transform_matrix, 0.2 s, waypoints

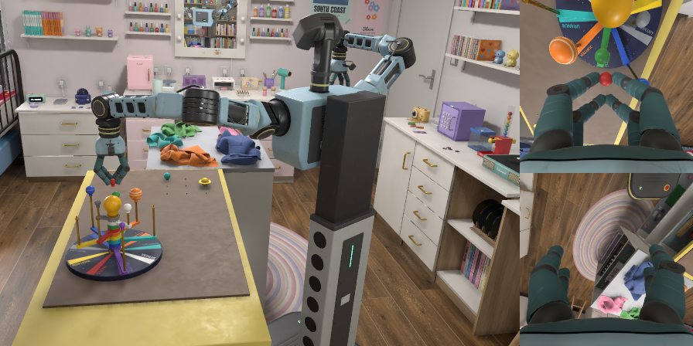R 354 -442 371, 0 0 -100, 0 100 0, 112, tips 19 -66 131, 19 66 131, -19 66 131, -19 -66 131. L 277 627 214, 1 0 -100, 38 93 0, 13, tips 19 14 130, 19 -15 131, -19 -7 131, -19 5 131. Base. Camera -1008 1180 766, 70 -62 -36, -65 -76 5
right matrix: -1.000 0.000 0.002 0.354 0.000 1.000 -0.002 -0.442 -0.002 -0.002 -1.000 0.371; gripper: 0.112; thumb: 0.019 -0.066 0.131; index: 0.019 0.066 0.131; middle: -0.019 0.066 0.131; ring: -0.019 -0.066 0.131
left matrix: -0.925 0.379 0.006 0.277 0.379 0.926 -0.004 0.627 -0.007 -0.002 -1.000 0.214; gripper: 0.013; thumb: 0.019 0.014 0.130; index: 0.019 -0.015 0.131; middle: -0.019 -0.007 0.131; ring: -0.019 0.005 0.131
base: 0.000 0.000 0.000

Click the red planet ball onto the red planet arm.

right matrix: -1.000 0.000 0.003 0.354 0.000 1.000 -0.003 -0.442 -0.003 -0.003 -1.000 0.371
left matrix: -0.996 0.087 0.000 0.224 0.087 0.996 0.000 0.680 0.000 0.000 -1.000 0.221; gripper: 0.000; thumb: 0.019 0.007 0.128; index: 0.019 -0.005 0.127; middle: -0.019 0.003 0.126; ring: -0.019 -0.006 0.126
